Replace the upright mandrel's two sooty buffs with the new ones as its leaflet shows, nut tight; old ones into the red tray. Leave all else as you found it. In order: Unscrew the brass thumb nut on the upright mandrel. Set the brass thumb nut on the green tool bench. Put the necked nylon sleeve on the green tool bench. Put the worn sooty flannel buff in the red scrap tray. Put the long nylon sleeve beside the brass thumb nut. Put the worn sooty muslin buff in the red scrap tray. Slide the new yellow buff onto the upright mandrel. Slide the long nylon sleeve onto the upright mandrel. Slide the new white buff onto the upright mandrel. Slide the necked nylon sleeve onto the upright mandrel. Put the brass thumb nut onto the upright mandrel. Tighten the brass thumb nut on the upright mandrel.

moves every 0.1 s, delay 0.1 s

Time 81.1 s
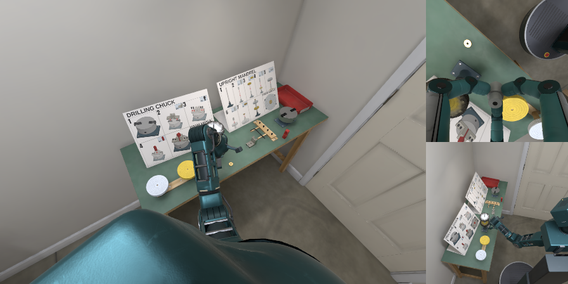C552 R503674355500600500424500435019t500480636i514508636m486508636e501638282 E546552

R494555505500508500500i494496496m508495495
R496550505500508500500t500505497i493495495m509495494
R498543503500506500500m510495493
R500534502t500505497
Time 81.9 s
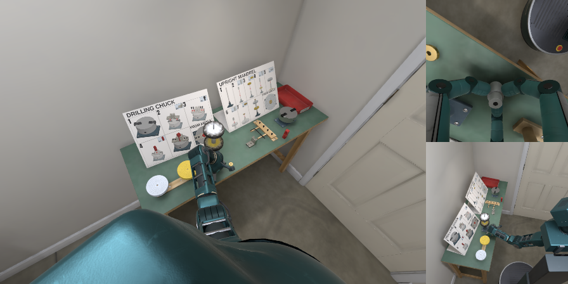C552 R501704357500600500417500444019t500480635i514508636m486508636e500637283 E546552

Ri496497497
Ri496497497
Ri496496497
hold
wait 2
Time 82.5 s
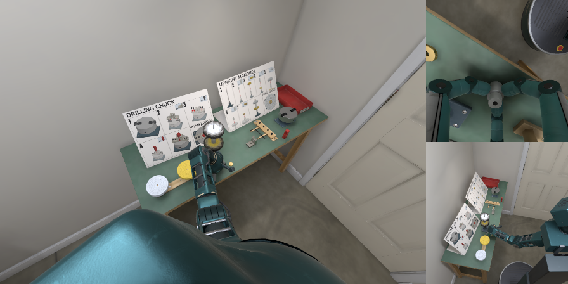C552 R501704357500600500417500444019t500480635i514508636m486508636e500637283 E546552

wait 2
Rt500502499i498498499m504498498
R500500501t500500499i499500500m501500500
Rt500499500i501500500m499500500
Rt500498500i501501500m499501500
Rt500498500i502501499m498501499
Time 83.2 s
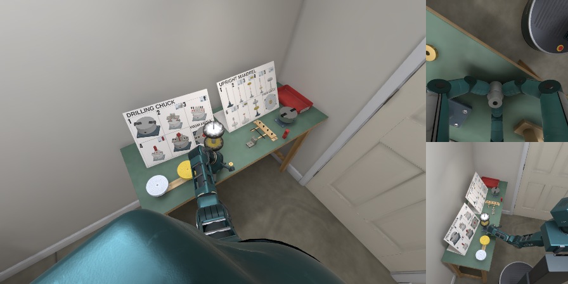C552 R501704357500600500417500444022t500478636i515509636m484509636e500637284 E546552

Rt500497500i503502500m498501500
Rt500493500i508505500m492505500
Rt500495501
hold
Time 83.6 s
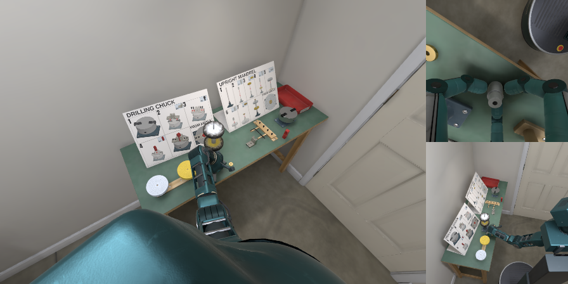C552 R501704357500600500417500444036t500472636i522513636m478513636e500637284 E546552

hold
hold
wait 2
R500486500i501500500
R500473500t500498500i502501500m498501500
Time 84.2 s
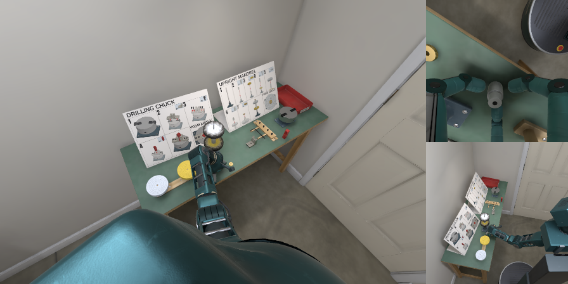C552 R501704357500600500417500444039t500472637i524514636m476514636e500637283 E546552

R500467499t500494503i507504505m493504505
R501468498t500490510i512507513m489507513
R501468498t500485515i512507514m486508515
R502470497500501500500t500483511i515509510m485509510
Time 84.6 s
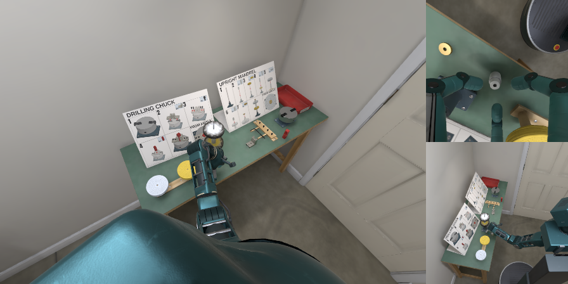C552 R501690357500600500417500444060t500463644i533519645m467519646e501637283 E546552

R502471496t500482505i515509504m485508504
R503471496t500483501i516509502m485509501
R503471497t500485500i513507500m488507500
R503471499500501500500
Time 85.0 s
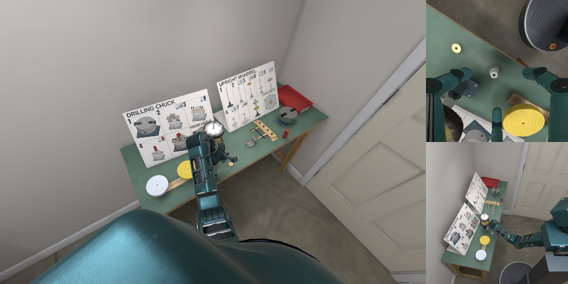C552 R502678355500600501417500445103t500441652i552530653m448530653e501637283 E546552

R503471501i503502500
R502471503
R501472505
R501472507499500500500
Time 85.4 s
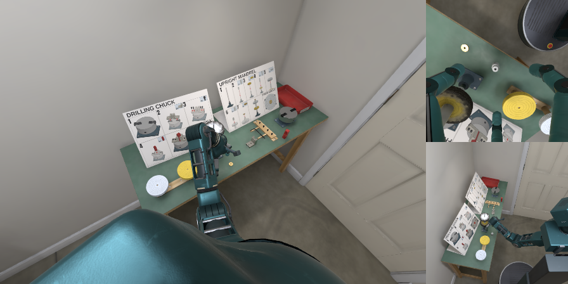C552 R503666356500600501416501445115t500434653i557533652m443533652e500634287 E546552

R501472508
R500472508
R499472509
R499472510
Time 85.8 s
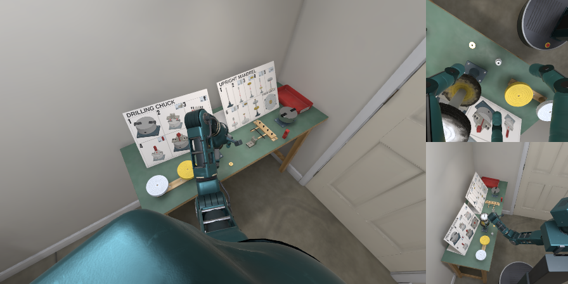C552 R503654359500600500416500445115t500434653i557533653m443533652e499629294 E546552

R499473512
R499475514499500500500
R498478518
R498481521
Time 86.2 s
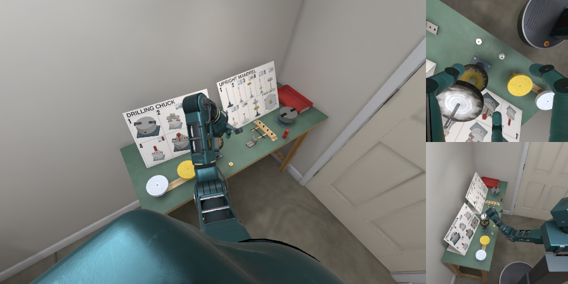C552 R503643365500600499416500445115t500434653i557533653m443533652e498621303 E546552

R498486524
R499489527
R499493528501500500500
R499495528
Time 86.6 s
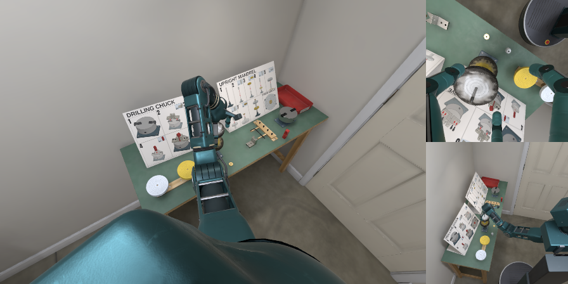C552 R502638375500600499416499445115t500434653i557533653m443533652e497612310 E546552

R499501524
R499507519
R499518511
R500527504
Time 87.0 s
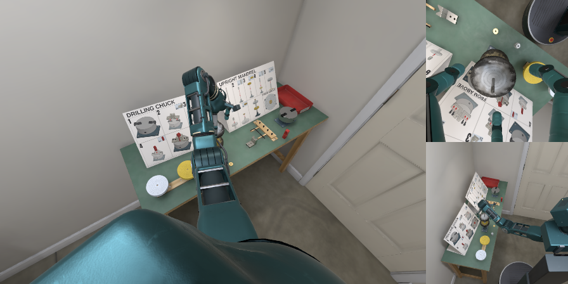C552 R502639384500600499416500445115t500434653i557533653m443533652e497606314 E546552

R500527500
R500520499
R500509500
hold
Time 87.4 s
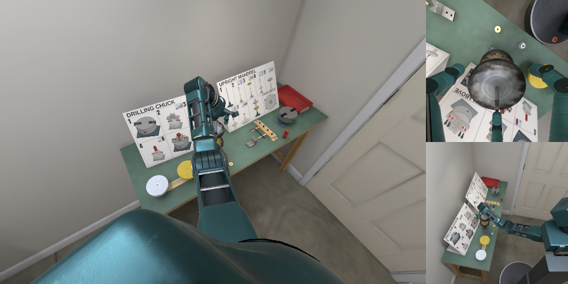C552 R502649385500600500416500445115t500434653i557533653m443533652e498609312 E546552

R500500500
Rt500506500i498499500m503498500
Rt500512500i493496500m508496500
Rt500513500i490494500m511494500
Rt500508500i490494500m511494500
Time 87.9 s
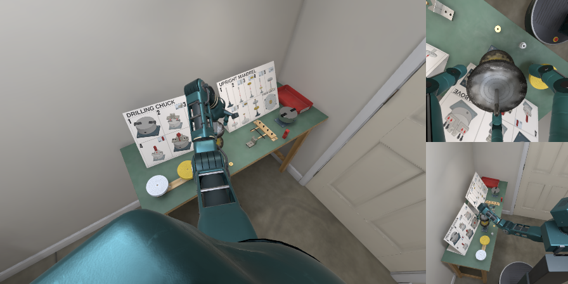C552 R502649385500600500416500445102t500443653i553530653m448530652e498609312 E546552

Rt500496500i491495500m505497500
Ri498499500m504498500
Rt500503500i492495500m510494500
Rt500510500i484491498m518490498
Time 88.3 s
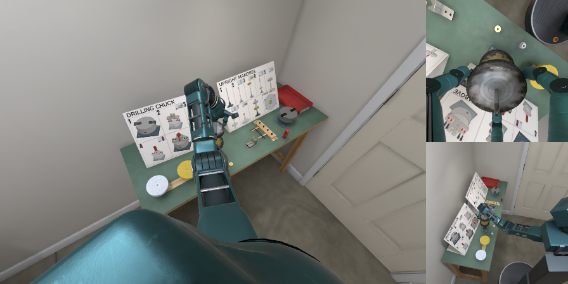C552 R502649385500600500416500445095t500442653i547527653m453527652e498609312 E546552

Rt500510500i483490498m518489498
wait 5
R501500500
hold
hold
R501488500
R501475500
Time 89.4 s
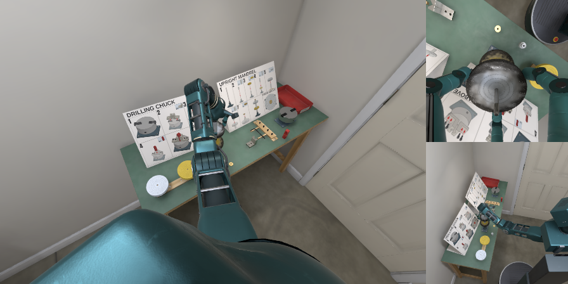C552 R502649385500600500416500445092t500445653i546527653m453527653e498608313 E546552

R501466500
R502465499
R503468498
R505475495
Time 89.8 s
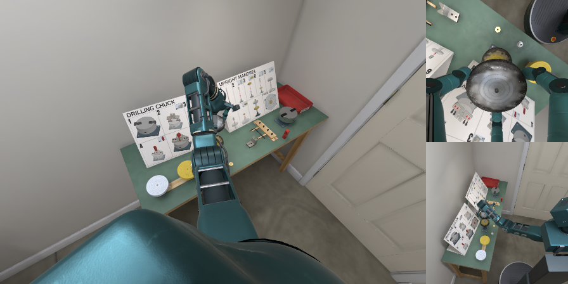C552 R502636385500600500416500445092t500445653i546527653m453527653e497604315 E546552

R510485487500501500500
R515493479500502500500
R521503472500503500500
R523512468500503500500
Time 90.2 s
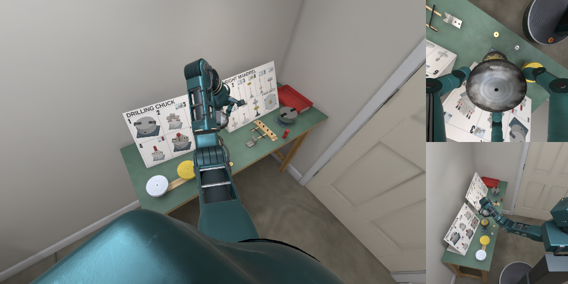C552 R507630378500600501415500447092t500445653i546527653m454527653e500609312 E546552

R520527469
R513538472
R505544471499499500500
R498543468499497500500
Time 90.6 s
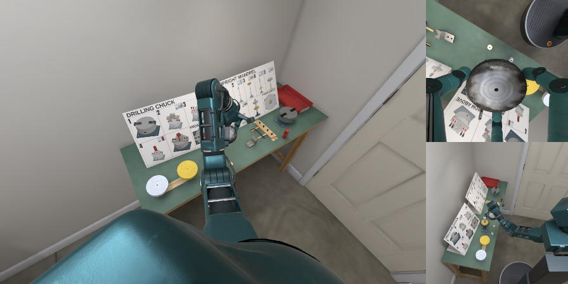C552 R513640367500600501414500449092t500445653i546527653m454527653e503620304 E546552

R493537463499496500500
R491530460499496500500
R492522464499497500500
R494515474500498500500
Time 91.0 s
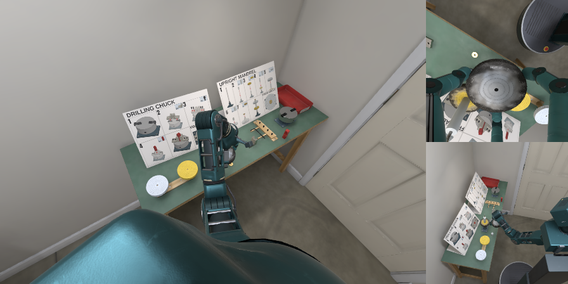C552 R511657350500600500417500444092t500445653i546527653m454527653e504637284 E546552

R496507487i484492498m518491497
R498502496499499500500i484492498m518491497
R500500500i483492498m518491498
Ri483492498m518491498
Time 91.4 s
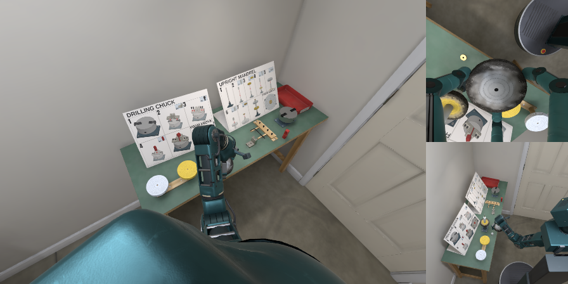C552 R510659345500600500418500443092t500445653i546527653m454527652e503638281 E546552

Ri483492498m518491498
Ri483492498m518491498 B503500500
Ri483492498m518491498 B509500500
Ri483492498m518491498 B516500500
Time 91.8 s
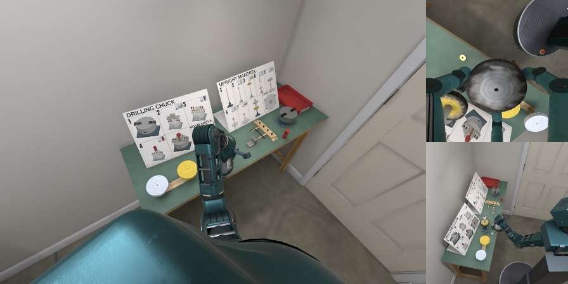C552 R510659346500600500418500443092t500445653i546527653m454527653e504638282 E546552

Ri483492498m518492498 B522500500
Ri483492498m518492498 B529500500
Ri483492498m518492498 B535500500
Ri483492498m518492498 B541500500
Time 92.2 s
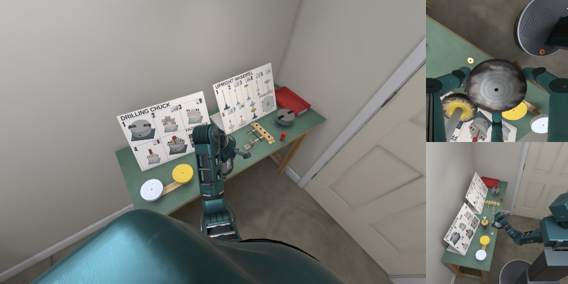C552 R510659345500600500418500443092t500445653i546527653m454527653e505638283 E546552

Ri483492498m518492498 B546500500
Ri483492498m518492498 B551500500
Ri483492498m518492498 B556500500
Ri483492498m518492498 B561500500
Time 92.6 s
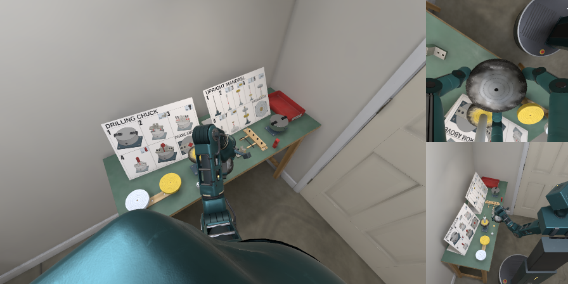C552 R510659345500600500418500443092t500445653i546527653m454527653e506638284 E546552

Ri483492498m518492498 B565500500
Ri483492498m518492498 B568500500
Ri483492498m518492498 B570500500
Ri483492498m518492498 B573500500
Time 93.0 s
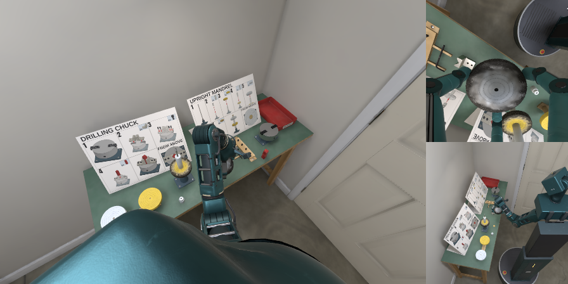C552 R510659345500600500418500443092t500445653i546527653m454527653e504638281 E546552

Ri483492498m518492498 B575500500
Rt500508499i483492498m518492498 B577500500
Ri483492498m518492498 B577500500
Ri483492498m518492498 B576500500
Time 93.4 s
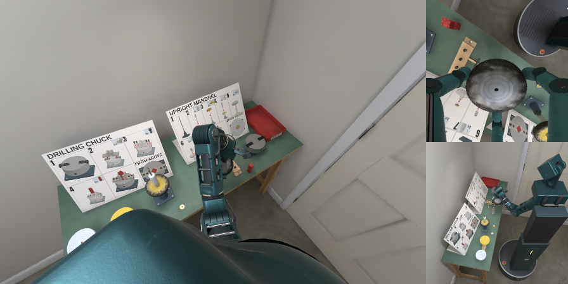C552 R510659345500600500418500443092t500445653i546527653m454527653e506638284 E546552

Ri483492498m518492498 B576500499
Ri483492498m518492498 B575500499
Ri483492498m518492498 B574500500
Ri483493498m518492498 B571500500
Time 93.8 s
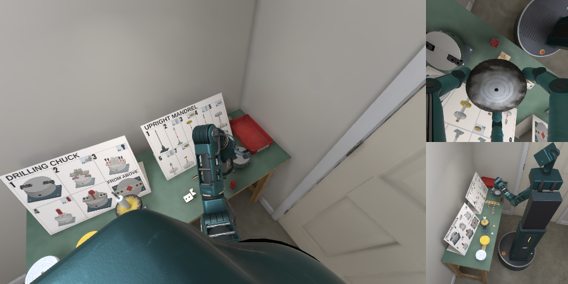C552 R510659345500600500418500443092t500445653i546527653m454527653e506638284 E546552

Ri483493498m518492498 B568500500
Ri483493498m518492498 B565500500
Ri483493498m518492498 B561500500
Ri483493498m518492498 B556500500
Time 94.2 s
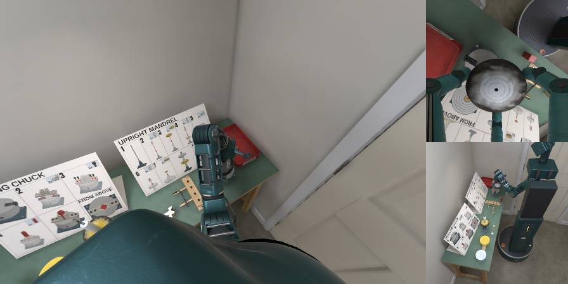C552 R510660345500600499418499443092t500445653i546527653m454527653e505638283 E546552

Ri483493498m519492498 B552500500
R499499499501500500500i483493498m519492498 B547500500
Ri483493498m519493498 B541500500
R499500499i483493498m519493498 B535500500
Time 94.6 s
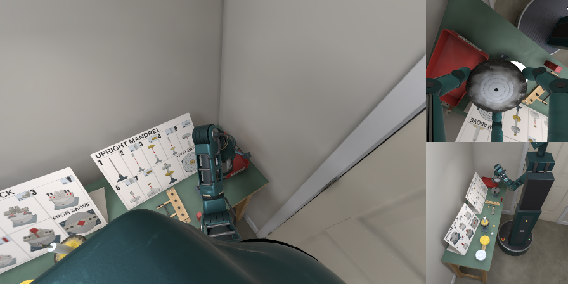C552 R510659345500600500418500443092t500445653i546527653m454527653e503638281 E546552

Ri483493498m519493498 B529500500
Ri483493498m519493498 B523500500
Ri483493498m519493498 B517500500
Ri483493498m519493498 B510500500
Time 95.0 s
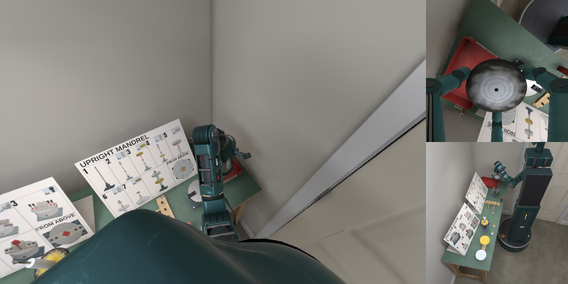C552 R509660345500600500418500443092t500445653i546527653m454527653e504638281 E546552

Ri483493498m519493498
Ri483493498m519493498
Ri483493498m519493498
Ri483493498m519493498
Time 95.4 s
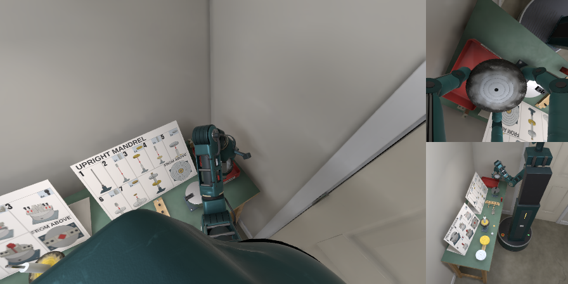C552 R510660345500600500418500443092t500445653i546527653m454527653e504639281 E546552

Ri483493498m519493498
Ri483493498m519493498
Ri483493498m519493498
Ri483493498m519493498
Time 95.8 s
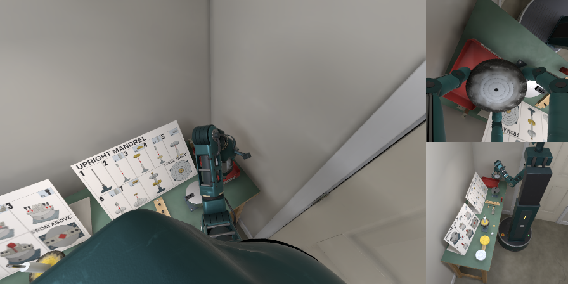C552 R510660345500600500418500443092t500445653i546527653m454527653e503639281 E546552

Ri483493498m519493498
Ri483493498m519493498
Ri483493498m519493498
R500507504500502500500i483493498m519493498
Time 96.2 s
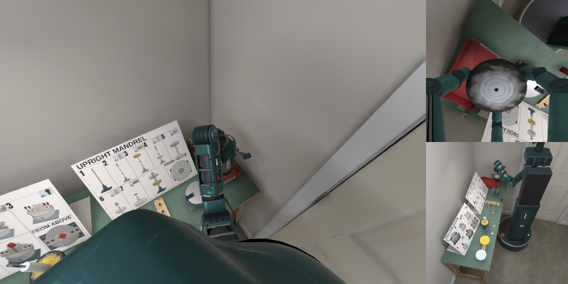C552 R510660345500600500418500443092t500445653i546527653m454527653e504639281 E546552

R499516509500504500500i483493498m519493498
R498527516500507500500i483493498m519493498
R497536521500509500500i483493498m519493498
R497542524500510500500i483493498m519493498
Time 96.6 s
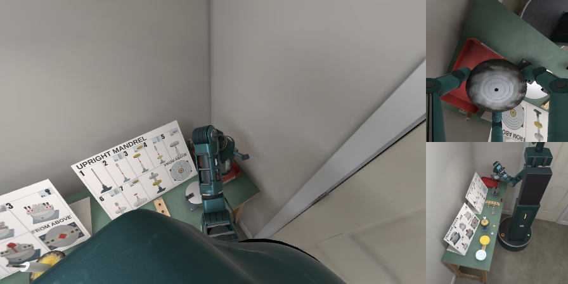C552 R509668350500600500414500449092t500445653i546527653m454527653e503638283 E546552

R497543525500511500500i483493498m519493498
R497540521501510500500i483493498m519493498
R498535514501508500500i483493498m519493498
R499532507501505500500i483493498m519494498
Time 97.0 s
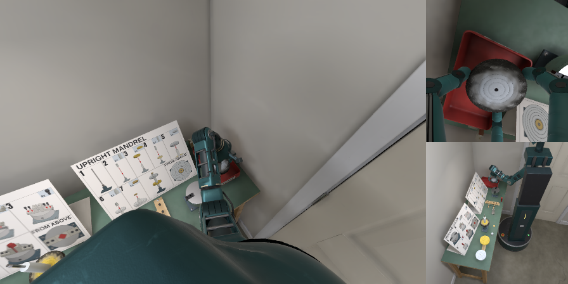C552 R508685359500600499408500462092t500445653i546527653m454527653e502634288 E546552

R499529503i483493498m519494498
R500526500i483493498m519494498
R500522499i483493498m519494498
R500517499i483493498m519494498
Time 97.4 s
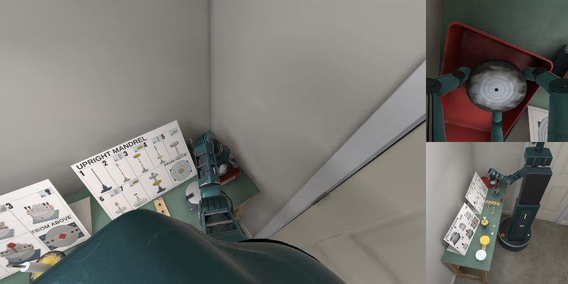C552 R508697360500600500407500464092t500445653i546527653m454527653e502633289 E546552

R500513500i483493498m519494498
R500507500i483493498m519494498
Ri483493498m519494498
Ri483494498m519494498
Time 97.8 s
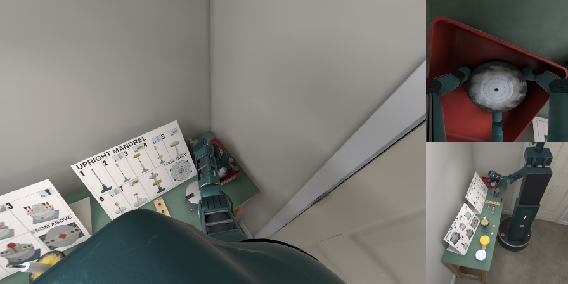C552 R508701360500600500407500464092t500445653i546527653m454527652e502633290 E546552

R500501500i483494498m519494498
Ri483494498m519494498
Rt500507500i485494498m517494498
Rt500503500i493497500m508497500
Rt500499500i500500501m499500500
Rt500499500i501500500
Rt500498500i501501500m499501500
Rt500498500i502501500m499501500
Rt500496500i504502500m497502500
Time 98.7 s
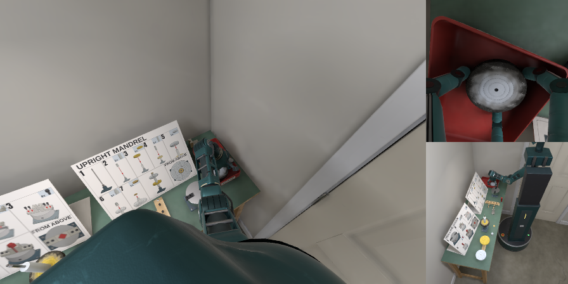C552 R508701360500600500407500464096t500442653i548528653m452528653e502633290 E546552

Rt500497500i504503500m496502500
Ri505503500m496502500
hold
hold
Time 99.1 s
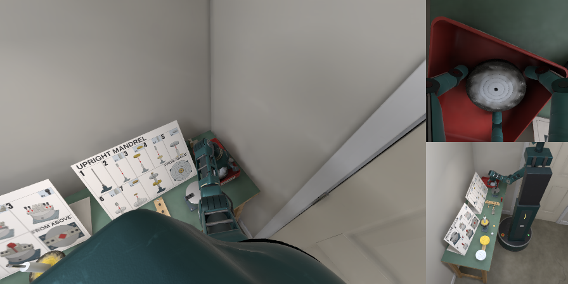C552 R508701360500600500407500464104t500439653i552530653m448530653e502633290 E546552

Ri502501500
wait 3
R500489500
R500476500t500503500i498499500m502499500
R498463501500499500500t500509500i493496500m507496500
R496457501500497500500t500512500i490494500m510494500
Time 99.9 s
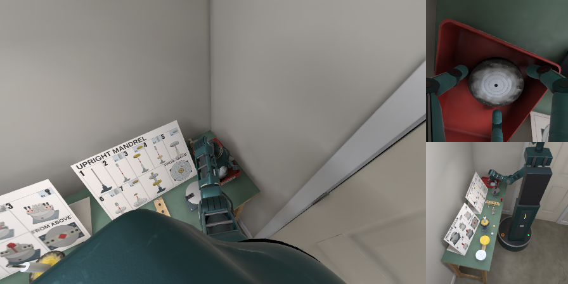C552 R508695360500600500407500464103t500441653i552530652m449530653e502634289 E546552

R489453504500493500500i490494500m510494500
R482453506500489500500t500505500i490494498m510494497
R477453508499487500500t500506499i490494493m510494492
R475453509499487500500t500510492i490494489m510494488
